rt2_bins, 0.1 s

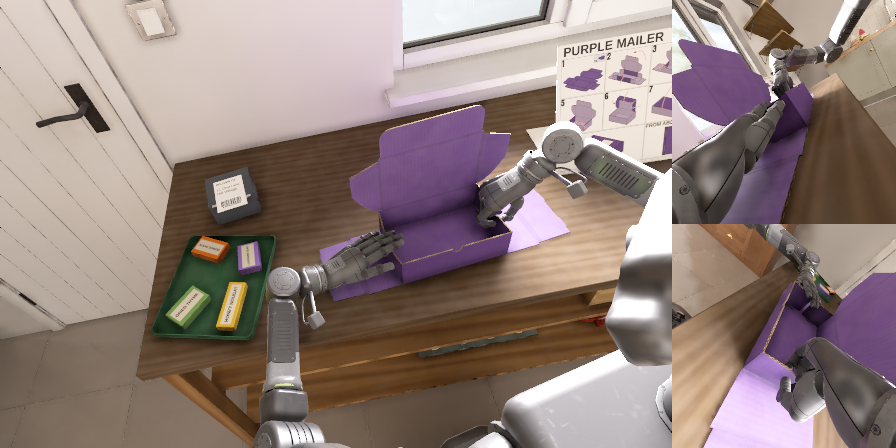R 506 -168 31, 0 1 -100, 17 99 1, 0, tips 17 42 104, 19 56 107, 7 45 63, -10 43 56, -22 42 51. L 516 118 -13, -3 -63 -78, -16 77 -62, 32, tips 56 -104 74, 26 -149 90, 4 -153 102, -14 -147 95, -40 -122 85. Base. Camera 37 274 770, 65 -12 -75, -33 -93 -14

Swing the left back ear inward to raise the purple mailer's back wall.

0 128 128 128 128 128 128 255 127 126 130 127 130 130 128 128 128 128 128 128 128 128 128 128 128 128 128 128 128 182 128 128 128 128 129 129 128 128 128 127 129 128 128 128 128 128 128 128
